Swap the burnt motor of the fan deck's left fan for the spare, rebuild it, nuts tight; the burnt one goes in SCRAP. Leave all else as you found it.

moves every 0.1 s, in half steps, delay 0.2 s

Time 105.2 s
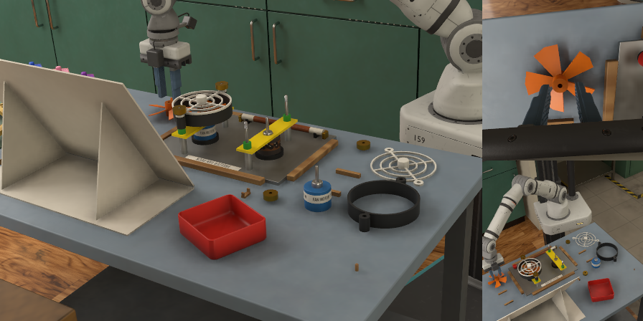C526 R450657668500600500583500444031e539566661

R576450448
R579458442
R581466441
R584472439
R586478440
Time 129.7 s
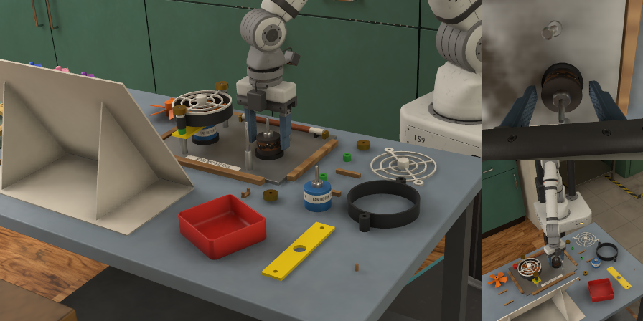C526 R503664606500600500583500444066e568546636

R500500500500500500460
R500500500500500500490
R500500500500500500490
R500500500500500500490
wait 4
R500482500
R500462500
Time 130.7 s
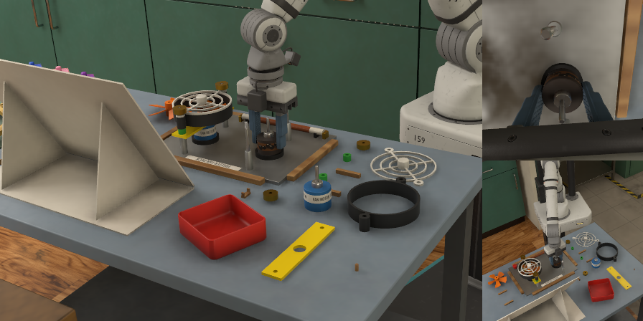C526 R503665606500600500583501444047e568546636

R499438496
R496422487
R491410472
R488408457
R482418439
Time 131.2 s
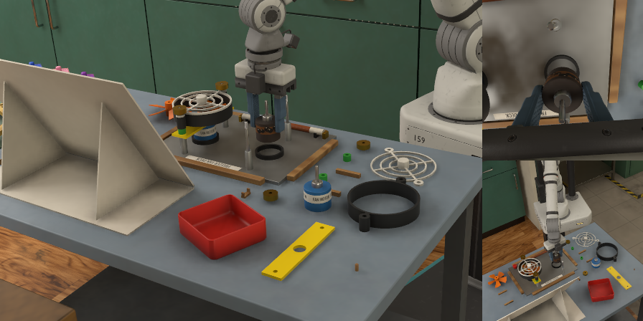C526 R503653605500600500583501444047e573543638

R479432424
R473450411
R470464404
R471480402
R471492400
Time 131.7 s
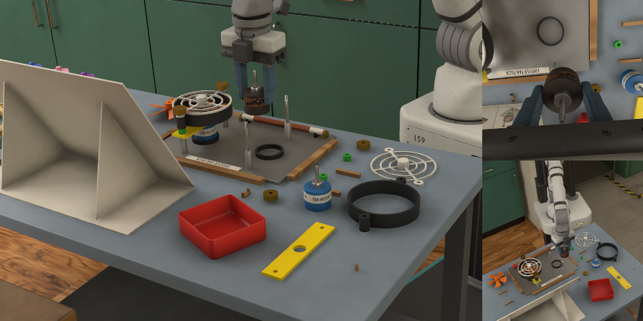C526 R497632585500600501583501444047e571546630

R470504398498500500500
R470514398
R471526402
R472534405
R473544409
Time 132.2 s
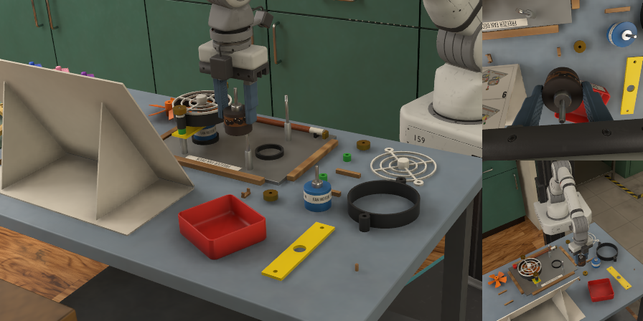C526 R489632561500600501583500444047e561557616

R476556418
R480562435
R485562454
R493552474
R498538489
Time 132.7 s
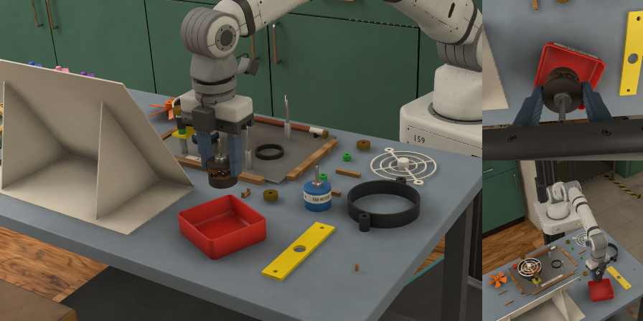C526 R482645538500600501583500444047e551578600

R498516498
hold
R500498502
hold
R502500502
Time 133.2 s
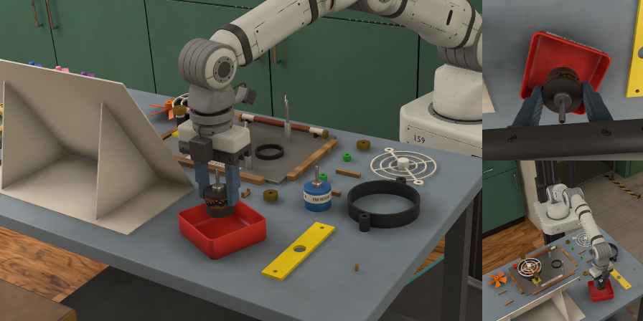C526 R481654534500600500583500444047e549584597

R502514502
R502530502
R502542502
R500542502
R502532500
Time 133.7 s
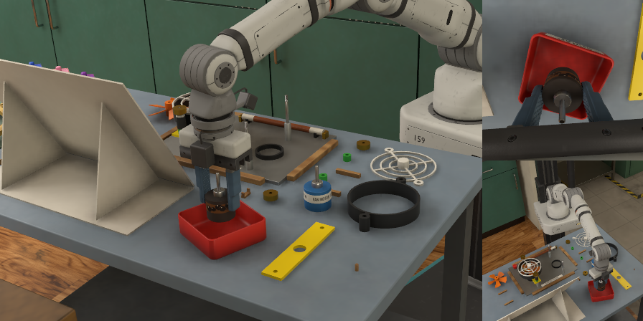C526 R481659534500600500583500444047e548584596

R500520500
R502508500
R500504502500500500511
hold
hold
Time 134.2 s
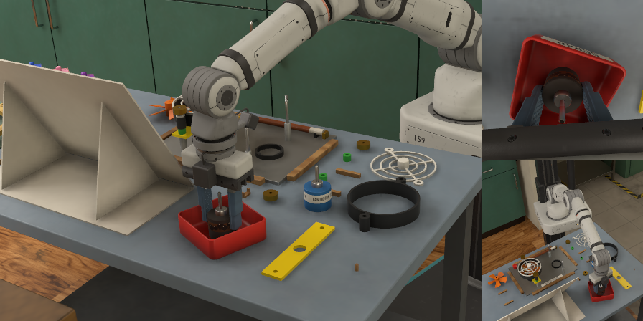C526 R481665534500600500583500444047e548586596

R500502500
hold
hold
hold
R502480500
R502458500
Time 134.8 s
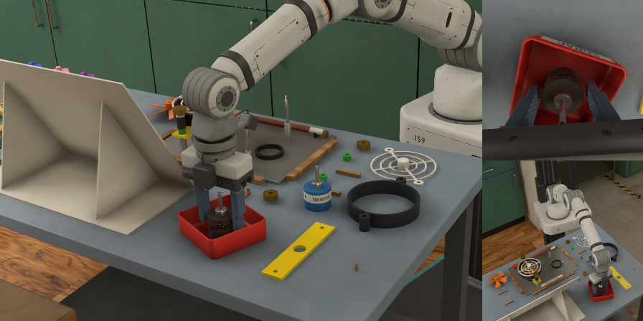C526 R481666534500600500583500444058e548586596

R500440502
R500436502500500500508
R505446503
R515458507
R537468518
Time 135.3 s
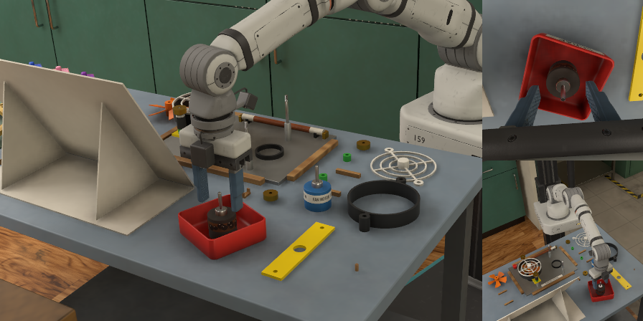C526 R481653535500600500583500444061e549582597

R559474530
R580478540
R593486545
R600492549500500500500
R600496549
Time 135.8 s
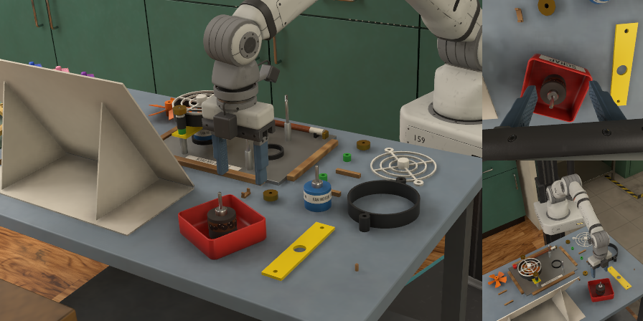C526 R493647541500600500583500444066e558567603

R591504547
R578510540
R555516529
R535518517
R517514507
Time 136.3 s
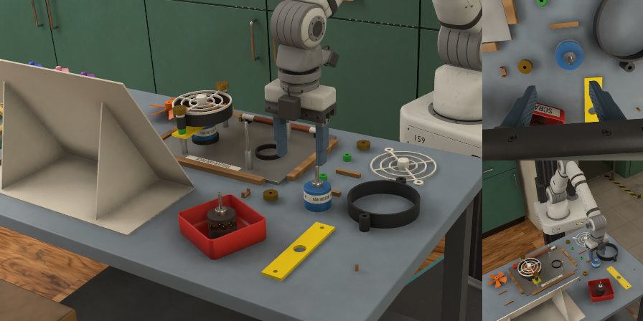C526 R520647554499600500583501444066e577548616

hold
hold
hold
R500512500
R500528502500502500500
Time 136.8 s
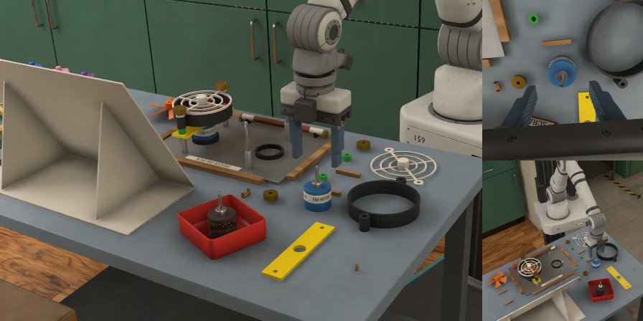C526 R523649555500600500583500444066e578548617

R500544502
R500552502
R500550500
R500546500
R500534500
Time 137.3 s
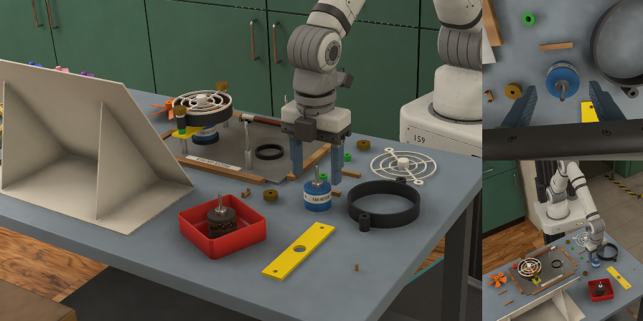C526 R523659555500600500582500443066e575550614

R500524500
R500512500
hold
hold
R500498500500500500460
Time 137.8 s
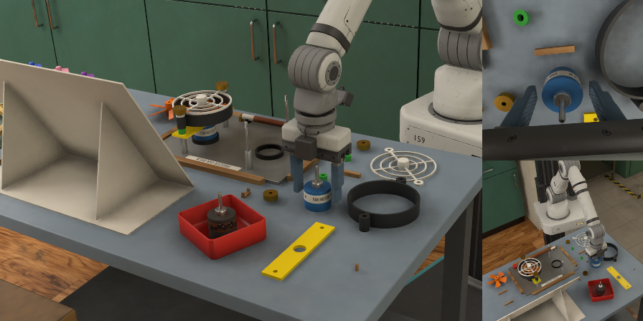C526 R523666555500600500582500443066e573553611

R500498500500500500460
R500500500500500500460
R500500500500500500460
R500500500500500500460
R500500500500500500490
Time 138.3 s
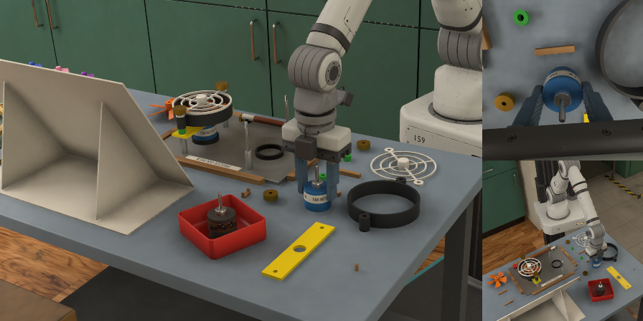C526 R523666555500600500582500443047e573553611

R500500500500500500490
R500500500500500500490
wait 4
R499484506
R495468513
R487458534
R478460557
R470468580
R463474593
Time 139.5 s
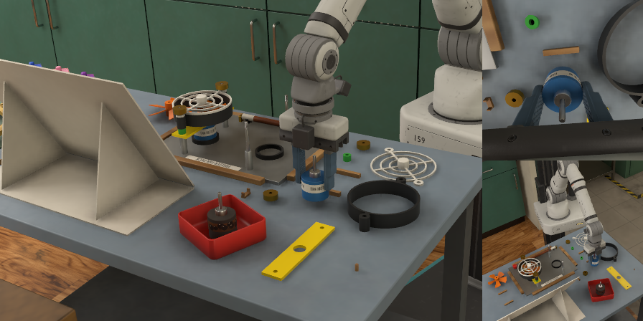C526 R521660560500600500582500443047e574549617

R462482598
R461490600
R461496600
R460500598
R464506589
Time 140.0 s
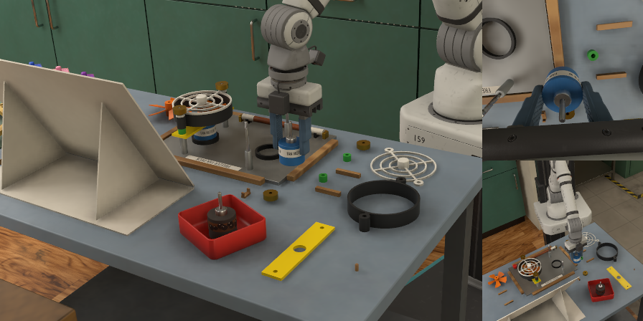C526 R512656583500600500582500443047e574545628

R471510576
R479514553
R487516532
R493512515
hold
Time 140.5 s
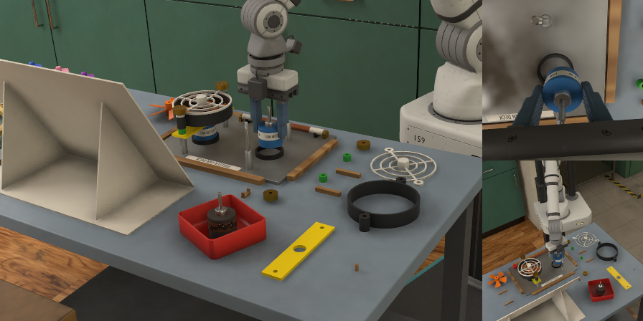C526 R504658604500600500582500443047e571544636

hold
hold
hold
R502504500
R502512500
R502516500
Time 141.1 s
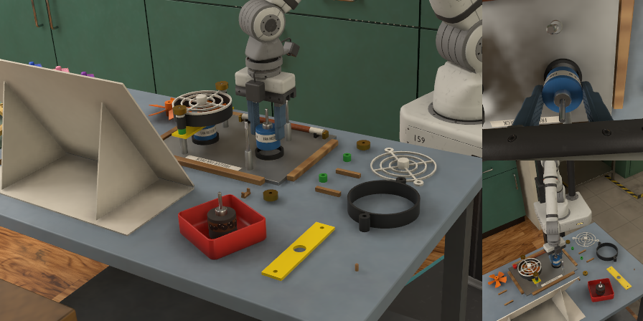C526 R503660606500600500582500443047e570545637

R500514500
R500508500
hold
hold
hold
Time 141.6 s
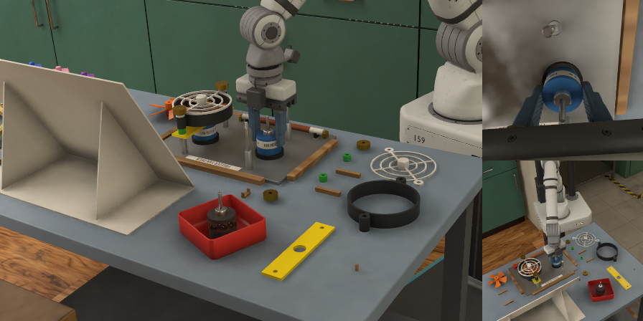C526 R503663606500600500582500443047e568546636

R502500500
R502504500
R500504500
R500504500500500500511
hold
hold
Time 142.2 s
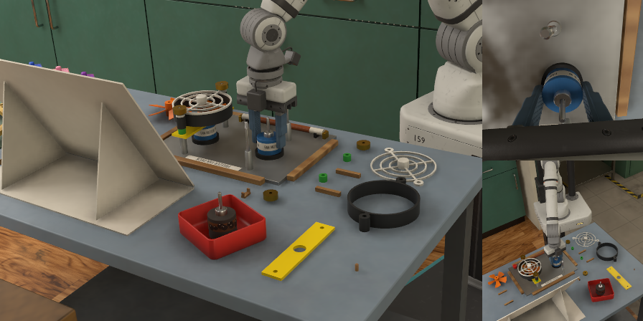C526 R503664606500600500582500443047e568546636

hold
R500500500
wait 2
R500482500
R500462500
R500450500
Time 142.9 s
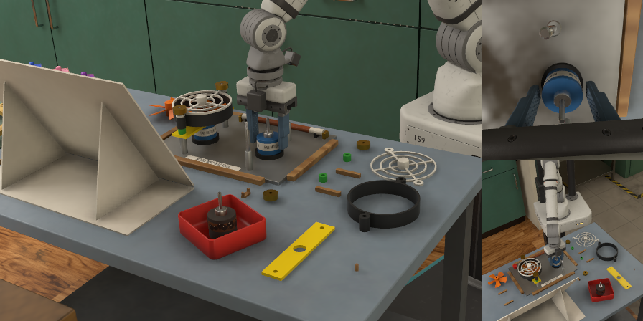C526 R503663606500600500582500443058e568545636

R500452498
R503464484
R507476467
R510488441
R514494421500500500492
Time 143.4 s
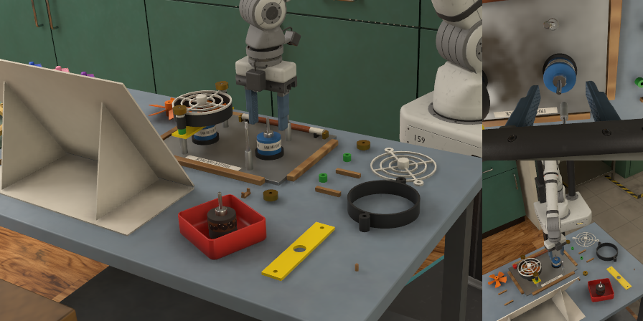C526 R504653604500600500582500443058e573543637

R517500405
R518502400
R519504396
R519506396
R519508396
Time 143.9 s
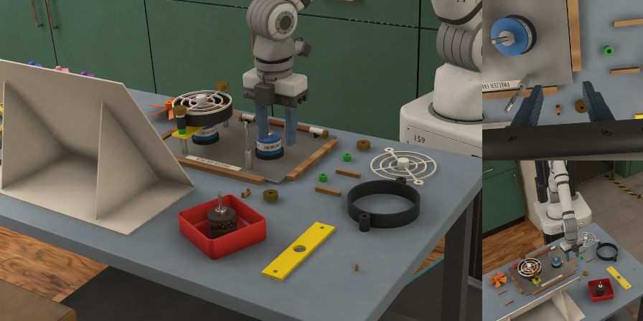C526 R508652578500600501582501443050e572547626

R519510398
R519512398
R519512398
R519514396
R518518400
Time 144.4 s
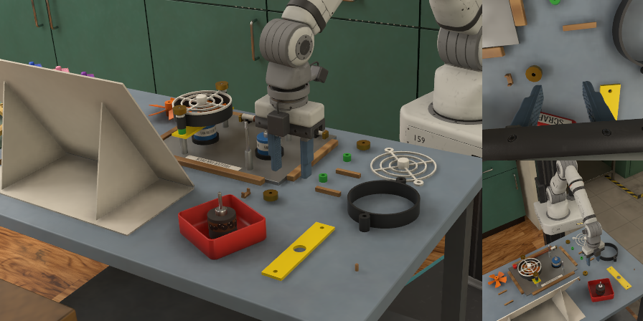C526 R512655553500600501582501443050e570553613

R516520409
R513520423
R509520445
R507518467
R503510484
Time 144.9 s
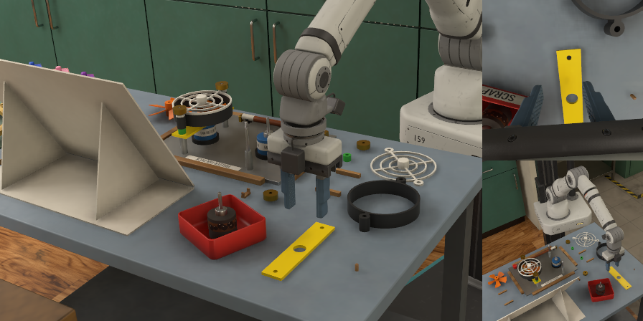C526 R516660529500600501582501443050e568564598

hold
hold
hold
hold
R500512502
R500526502
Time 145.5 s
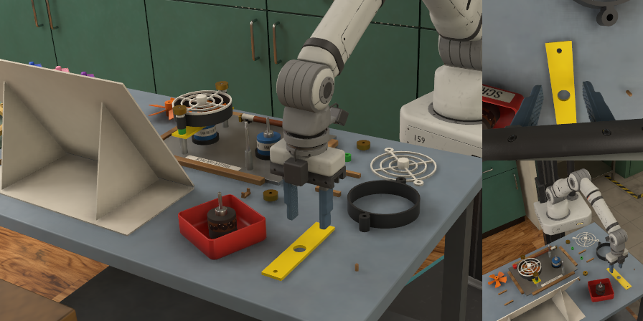C526 R517662526499600500582501443050e568568595

R500536500
R500536500
R502530500
R502522500
R500512500
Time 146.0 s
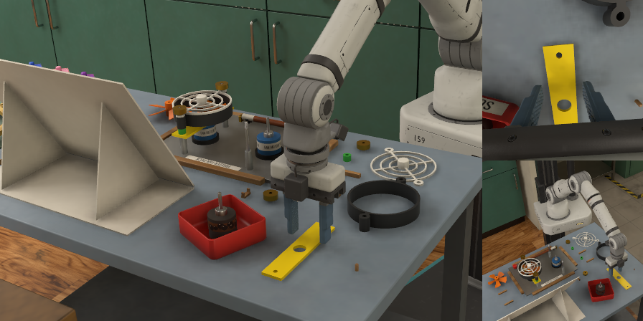C526 R517670526500600500582501443050e567570593

R500504502
hold
R500500500500500498460
R500500500500500500460
R500500500500500500460
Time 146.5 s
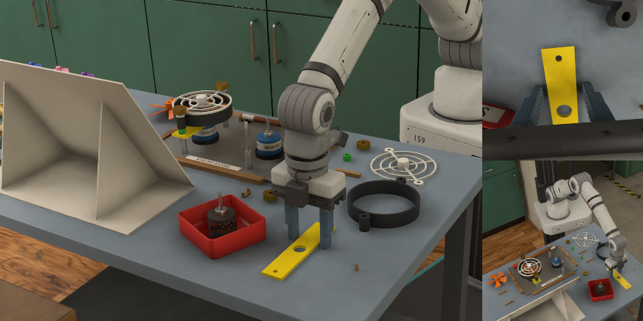C526 R517672526500600500582500443050e566571592

R500500500500500500460
R500500500500500500464
hold
hold
hold
R499484506
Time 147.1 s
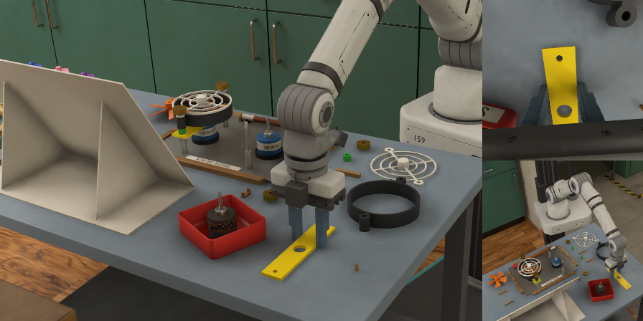C526 R517672526500600500582500443035e566571592

R499468514
R497456536
R492452560
R490452580500498500500
R489454594
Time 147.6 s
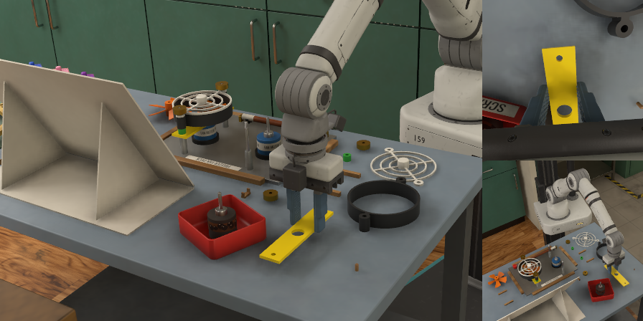C526 R516664533500600500582500443035e568564599

R490458598
R488462600
R488464602
R488466602
R488468602
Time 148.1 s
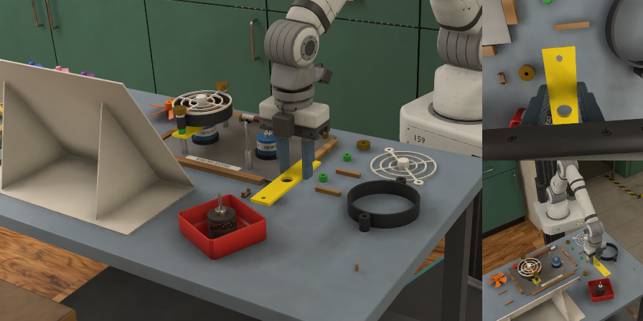C526 R513653559500600500583500444035e572550617

R488470602
R487472604
R489474604
R489476604
R487478604
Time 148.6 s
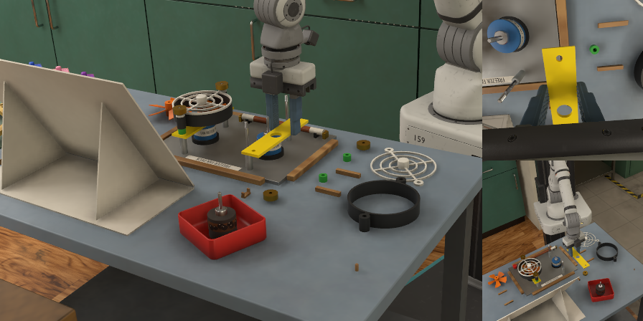C526 R510645587500600499583500444035e578542633

R489484596
R490490582
R492498560
R494504540
R498506518
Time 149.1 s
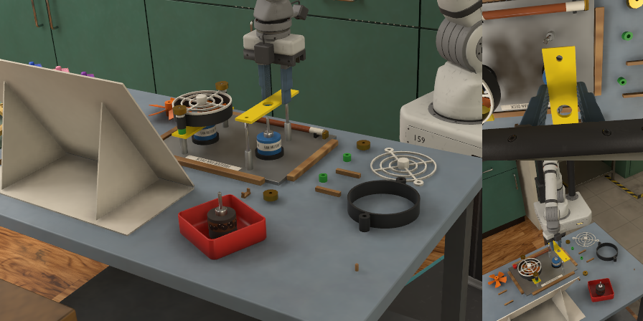C526 R508642609500600499583500444035e582539642

R499502504
hold
hold
R500506500500498500500
R500514500
R500518502
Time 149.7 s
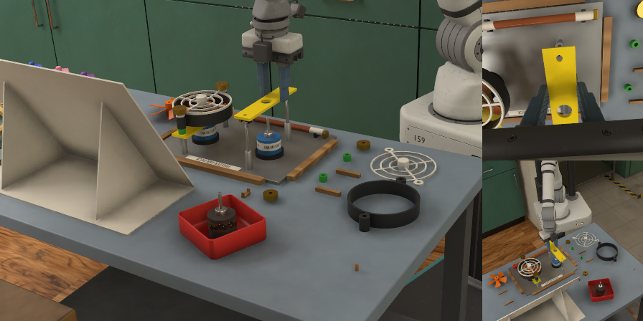C526 R507643613500600500583500444035e582539643

R500516502
R500510500
hold
hold
R500512500
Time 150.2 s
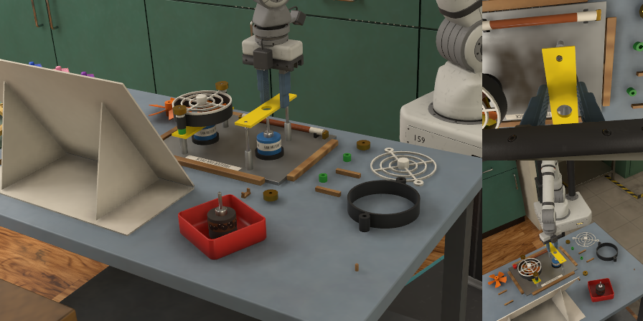C526 R507646613500600500583500444035e580539643

R500528500
R500540500
R500542500
R500540500
R500534500
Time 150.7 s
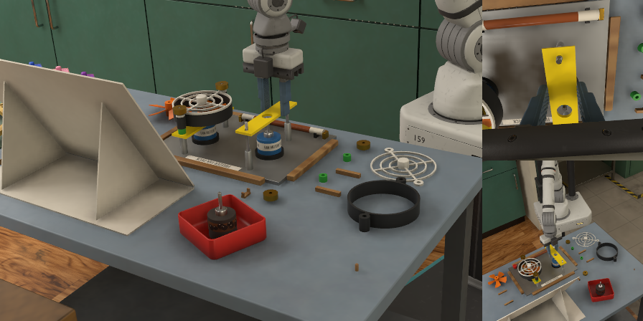C526 R507653613500600500583500444035e577541641

R500524500
R500516500
R500510500
R500504500500500500511
hold
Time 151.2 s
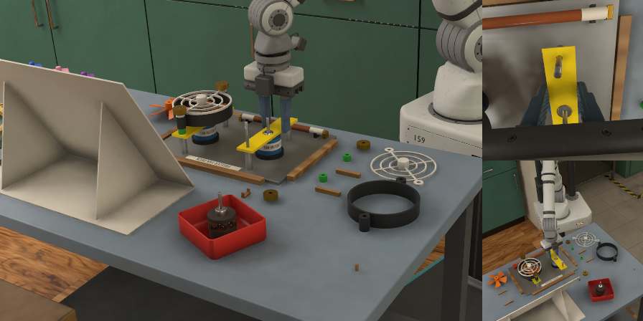C526 R507660613500600500583500444035e574542640

hold
hold
hold
hold
hold
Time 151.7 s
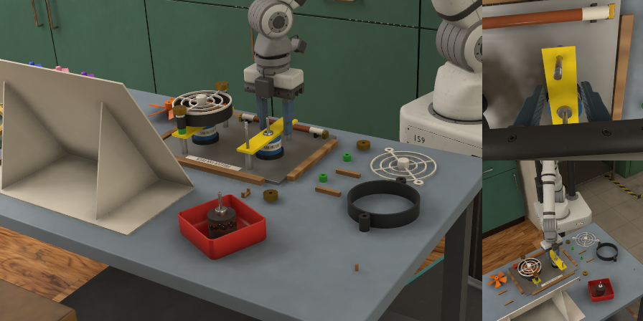C526 R507660613500600500583500444046e573542640

R500482500
R502464498500498500500
R505462497500490500500
R509470496500480500500
R522482490500470500500
R538490485500464500500
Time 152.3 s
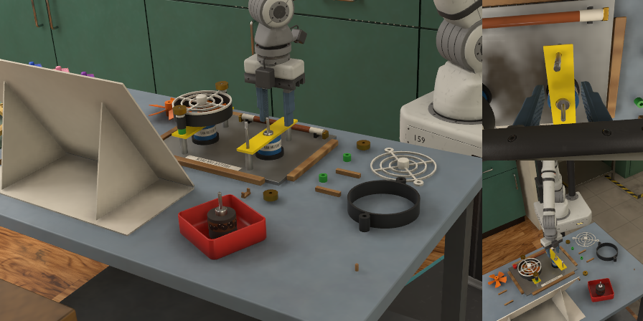C526 R508655613500600500585500447046e576541641

R551498478500464500500
R562504474500464500484
R571510471500464500500
R573516470500464500500
R571522469500462500500
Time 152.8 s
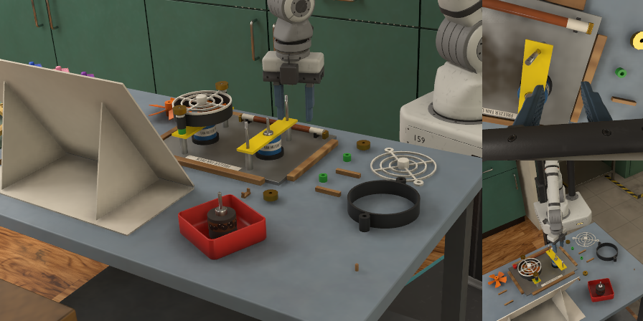C526 R521653607500600500598500479046e587537642

R567524471500462500500
R556524477500464500500
R544524482500464498500
R529522489500464498500
R516520493500466500500
